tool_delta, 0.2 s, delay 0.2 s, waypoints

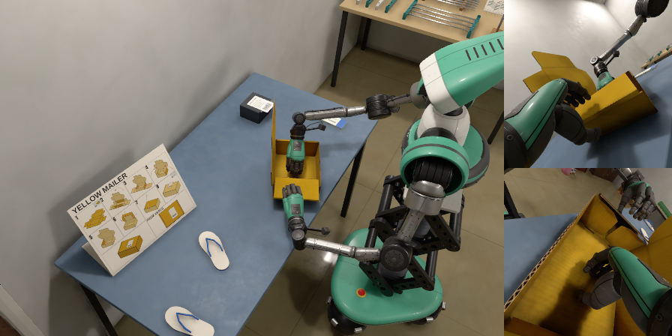R 205 1445 1307, 0 100 0, -8 0 -100, 35, tips 16 21 124, 21 71 125, 4 71 125, -13 72 122, -27 74 109. L 170 1379 1091, -6 61 79, 3 79 -61, 58, tips 15 -10 124, 21 -83 125, 4 -83 125, -13 -84 122, -27 -86 109. Base. Camera 1462, 0 74 67, 100 0 0

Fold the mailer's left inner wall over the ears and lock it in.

R501499511500500500499t500501500i499500500m500499500r500499500l500500500 L506472528506508505501t500500500i500500500m500500500r500500500 B500500500
